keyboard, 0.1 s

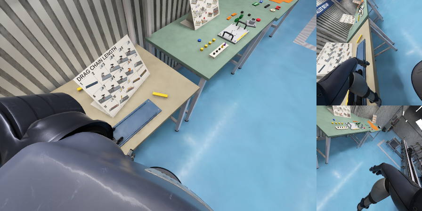R 581 337 19, 0 100 0, 55 0 84, 96, tips 15 -12 123, 21 106 124, 4 106 125, -13 107 122, -28 104 102. L -150 680 81, -23 97 11, -41 0 -91, 96, tips 15 12 123, 24 -105 124, 6 -106 126, -10 -40 66, -21 -39 59. Base. Camera 758, 0 86 51, 100 0 0

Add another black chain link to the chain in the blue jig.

R> w1 L> a1 B 0 0 2.0
